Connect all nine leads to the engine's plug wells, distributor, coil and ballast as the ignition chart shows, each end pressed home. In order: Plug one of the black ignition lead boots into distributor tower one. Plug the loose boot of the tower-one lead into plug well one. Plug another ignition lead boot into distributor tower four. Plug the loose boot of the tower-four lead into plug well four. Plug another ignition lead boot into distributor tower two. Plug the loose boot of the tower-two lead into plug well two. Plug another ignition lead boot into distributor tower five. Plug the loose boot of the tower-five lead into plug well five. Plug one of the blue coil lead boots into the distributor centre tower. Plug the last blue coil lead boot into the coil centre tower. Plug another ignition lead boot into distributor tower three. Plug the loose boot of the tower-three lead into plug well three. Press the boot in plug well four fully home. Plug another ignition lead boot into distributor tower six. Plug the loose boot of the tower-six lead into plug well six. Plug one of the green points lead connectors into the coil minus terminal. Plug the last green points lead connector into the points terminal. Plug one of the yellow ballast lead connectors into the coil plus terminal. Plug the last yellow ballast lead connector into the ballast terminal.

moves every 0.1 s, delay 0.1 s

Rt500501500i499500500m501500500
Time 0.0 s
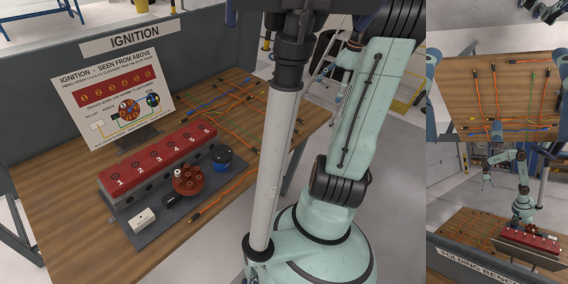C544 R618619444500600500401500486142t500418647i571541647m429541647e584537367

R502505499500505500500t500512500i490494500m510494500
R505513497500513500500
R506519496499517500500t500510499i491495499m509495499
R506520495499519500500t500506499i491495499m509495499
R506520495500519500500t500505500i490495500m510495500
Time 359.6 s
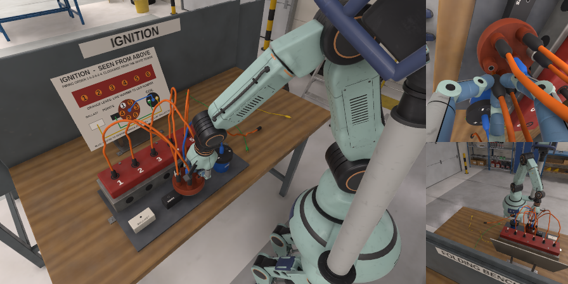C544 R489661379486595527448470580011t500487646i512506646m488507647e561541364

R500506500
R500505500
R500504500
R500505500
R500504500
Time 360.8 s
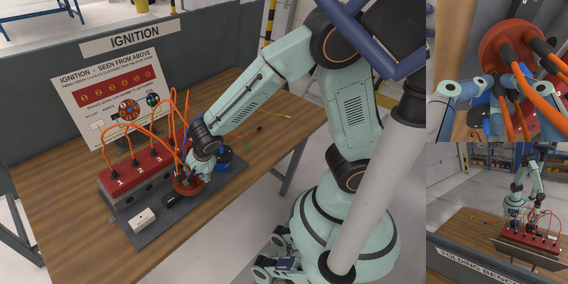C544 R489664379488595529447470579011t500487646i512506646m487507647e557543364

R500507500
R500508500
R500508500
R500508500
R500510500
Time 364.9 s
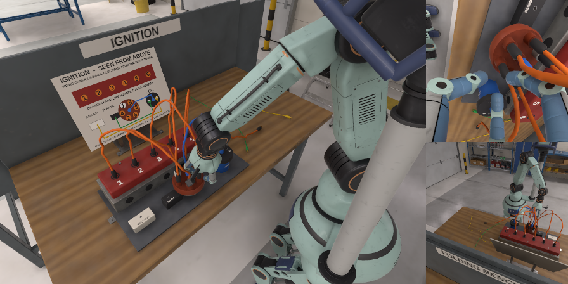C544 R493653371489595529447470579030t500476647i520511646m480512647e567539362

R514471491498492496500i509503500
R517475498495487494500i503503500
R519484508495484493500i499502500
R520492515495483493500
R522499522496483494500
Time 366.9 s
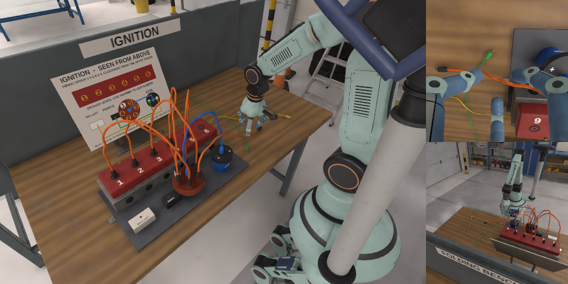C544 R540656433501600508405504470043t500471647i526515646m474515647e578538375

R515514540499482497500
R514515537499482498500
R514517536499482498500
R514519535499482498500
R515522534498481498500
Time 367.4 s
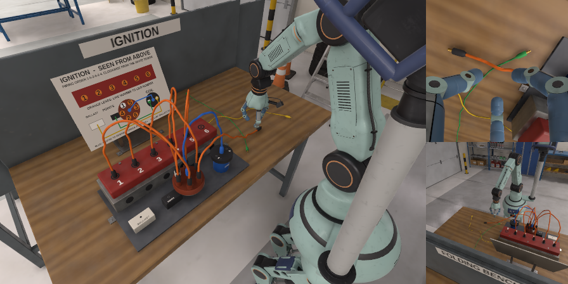C544 R548665454502600506420505440043t500471647i526515646m474515647e573544392

R516526532498482499500
R516532528499485499500
R514536524500488500500
R510534516500492500500
R506528508
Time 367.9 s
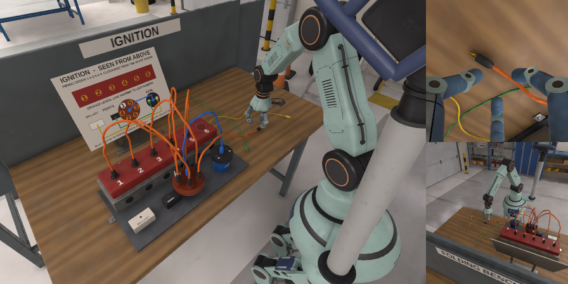C544 R555680467502600503438504422043t500471647i526515646m474515647e571553407

R503515503
R501505500
hold
hold
R502507504
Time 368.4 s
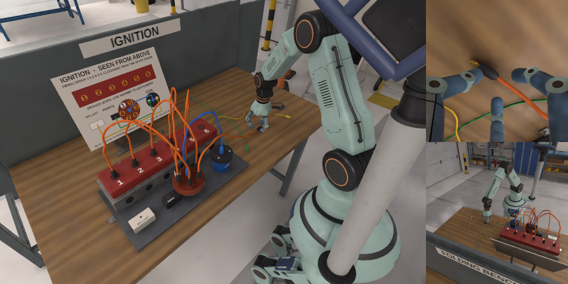C544 R556686468502600503439504421043t500471647i526515646m474515647e570557412

R503514507501500499500
R503514506
R502510504
R503508503
R502506502
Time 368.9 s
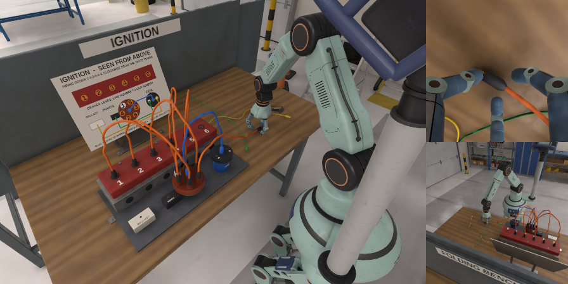C544 R557692471503600504439505421043t500471647i526515646m474515647e570561416

R501503501
R500502500
hold
hold
hold
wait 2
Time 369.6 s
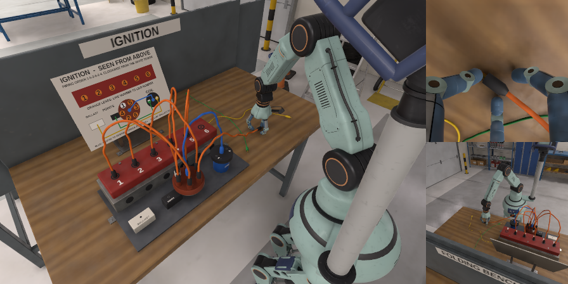C544 R558692471503600505439506421043t500470646i526515646m474515647e570562417

Ri496498501m503498501
hold
Rm503498501
Ri496498501m504498501
Rm504497500
Ri496498500m505497499
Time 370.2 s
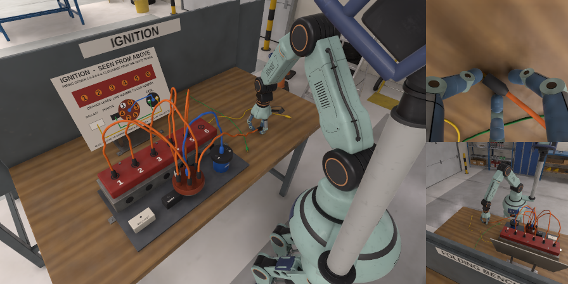C544 R558692471503600505439506421035t500470646i521512648m479512648e570562417

Ri495497500m506497499
Ri495497499m506497499
Ri495497499
hold
Rm502499499
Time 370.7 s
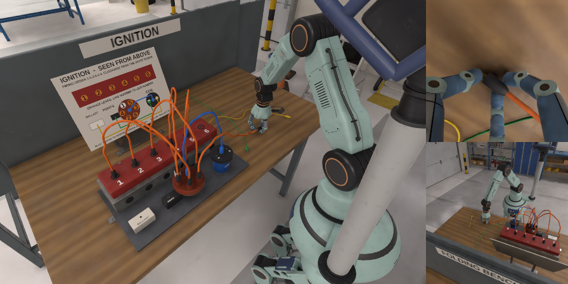C544 R558692471503600505439506421027t500470646i515509647m485509647e570562417

Ri497498499m503498499
R500501500500500500500i495497498m504497498
R499501499505500496500m505497498
R499500498510500491500i495497498
R498499497513500490500m505498498
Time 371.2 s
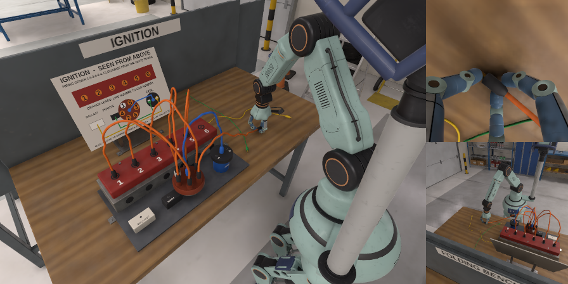C544 R558693471508599510439512422024t500470647i514507647m486507647e569561416

R497499497514500490500i495499498m505500498
R497500496513500490500i495501498m505501498
R497500497513500490500
R498500498513500489500
R498500498513500489500
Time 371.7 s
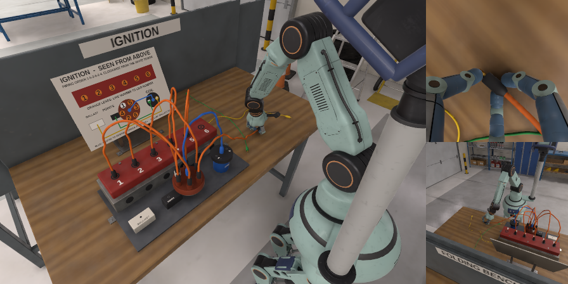C544 R558692471526590534445543428024t500471647i513508647m487507646e561560411

R498500498514500490500
R498500498514500490500
R498501498514500489500
R498501499514500489500
R499501499514500490500
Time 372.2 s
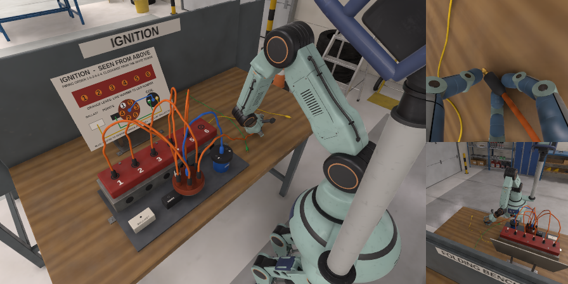C544 R557692470543572555456570443024t500471647i513508646m487508646e551566409

R499500498513500491500
R499500498508500494500i502500501m498500501
Ri505500502m495499502
Rm495500502
Ri501500500m499500500
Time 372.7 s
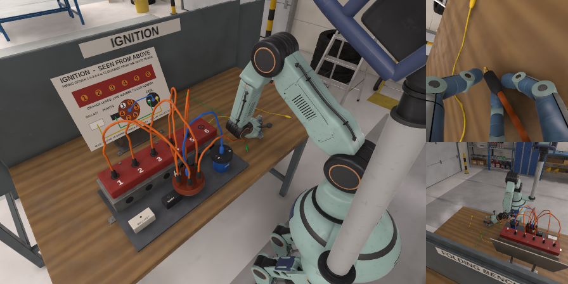C544 R557691470550558565464581454024t500471647i514508647m486507647e543573409

hold
hold
Rt500503502i496498500m504499500
Rt500503501i497499500m503500500
Rt500503501i497499500m503500500
Rt500505499i495499498m505500499
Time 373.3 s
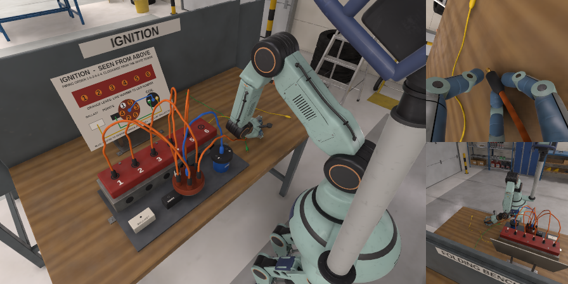C544 R557691470550558565464581454023t500473648i514507648m486508647e543573409

Rt500506500i494498498
Rt500506499m506498497
Rt500506499i494499497
hold
hold
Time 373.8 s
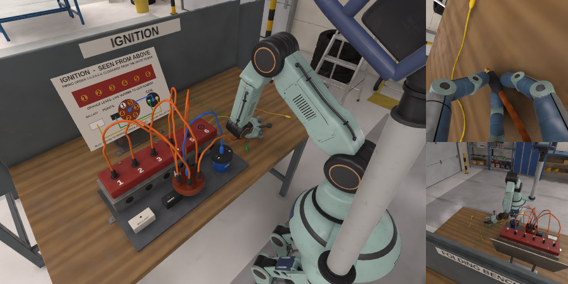C544 R557691470550558564464581454016t500481647i512507647m488507647e543573409

Ri500499499m501499499
R500495500t500506497i493495496m507496496
R500487501t500511495i485491492m514491492
R498477499t500516492i479489487m520488487
R495466496499500500500t500515493m519489488
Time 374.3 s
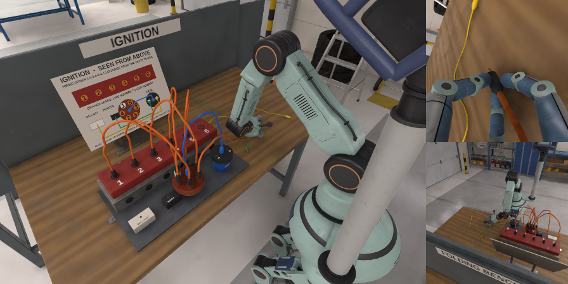C544 R557689470550558565464581454013t500483646i512506646m488507646e544571408

R490459491497498500500i481490488m519490488
R484456484496496501500
R479455478494496502500
R478458475493495502500
R477459474492494502500
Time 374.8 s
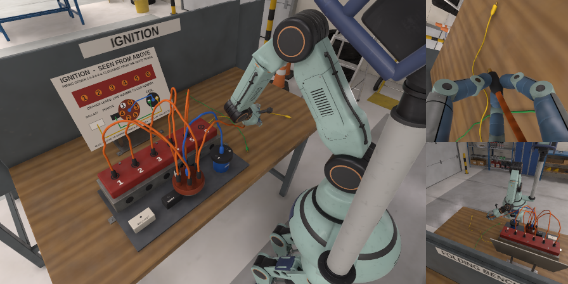C544 R550667463545563563465578447012t500483646i511506646m489506646e554553393

R477460473492494503500
R476459473492494503500
R477458475492494503500
R477457477492495503500
R477456479491496503500
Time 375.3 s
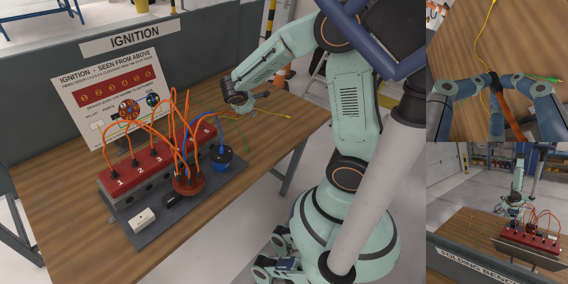C544 R536643447533575557469566432012t500484646i511506646m489506646e572539374

R477455480490497502500
R478454481489497502500
R478453482489497502500
R478454483488497502500
R478455484486496503500
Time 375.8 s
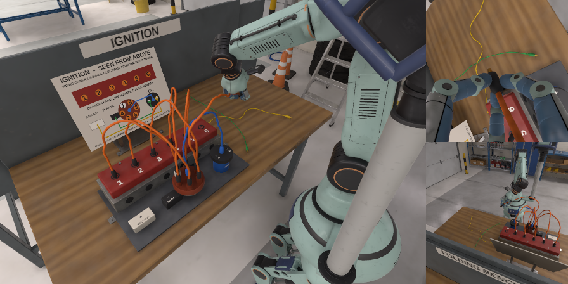C544 R524618436526586544471550418012t500484646i511506646m489506646e579536368

R477454484485495504500
R476459487485494504500
R474467492485494505500i481491488m520491488
R472481499484493505500
R471497506483492504500
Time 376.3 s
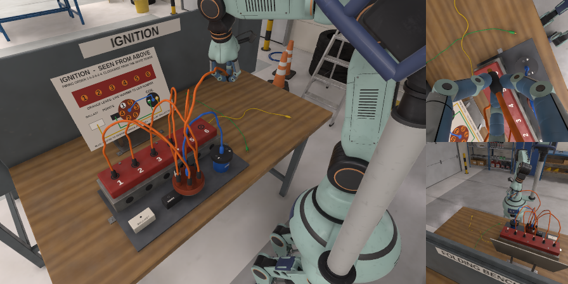C544 R512598428516596523477526406012t500484646i511506646m489506646e576537370

R471514513483492503500
R472529519483492502500
R475539522483492502500
R478544523485493503500
R483546522487495504500
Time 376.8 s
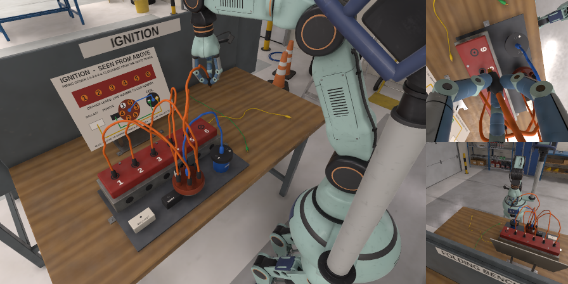C544 R496607434510599493491494401012t500484646i511507646m489507646e559547386

R487549521487496504500
R490550521488496504500
R492550519490497505500
R495551514492498505500
R498551508494498504500
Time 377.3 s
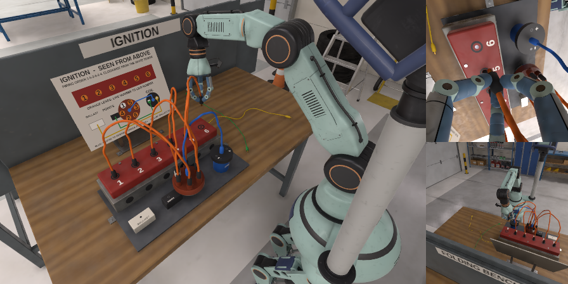C544 R489636446504595469502469405012t500484646i511507646m489507646e547566406

R500545502496499502500
R501536498
R501522497
R500509498i480492488
hold
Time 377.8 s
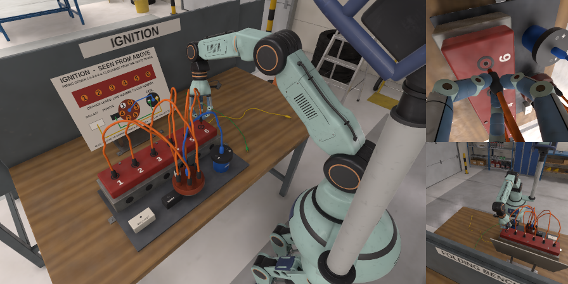C544 R488655446502593464504464407012t500484646i511507646m489507646e545571409

hold
hold
R500505500501500501500
R500509500
R500508500
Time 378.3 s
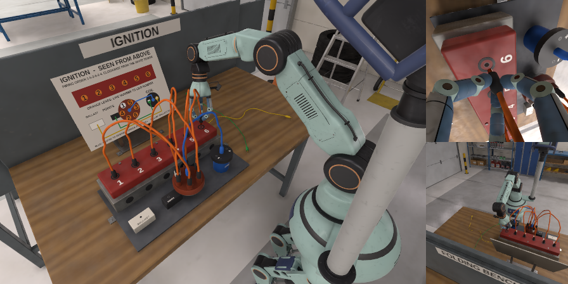C544 R488657446501594465504465407012t500484646i511507646m489507646e544571409

R499506500
R500505500
R500505500
R500506500
R500507500
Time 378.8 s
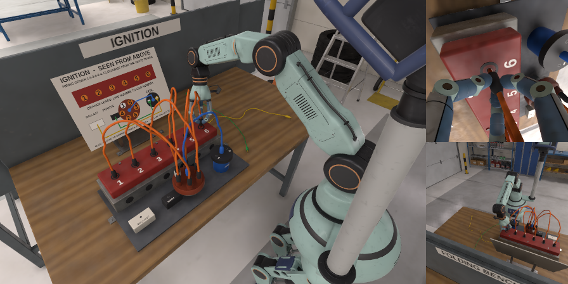C544 R488660446501594465504465406012t500484646i511507646m489507646e544572409

R500508500
R500509500
R500509500
R500511500
R500512499
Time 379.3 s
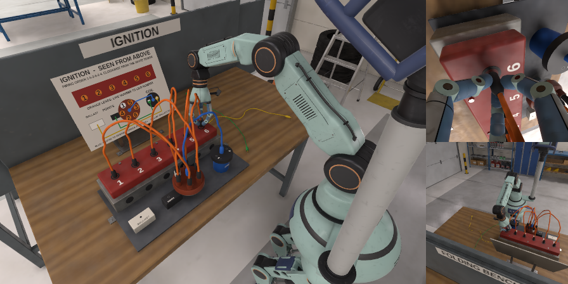C544 R488662446501594465504465406011t500485646i510508646m489508646e543573410

R500513499
Rt500511494i481489488m519490488
Rt500511494i482486488m518487488
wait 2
R500505499
R500502499
R500499499
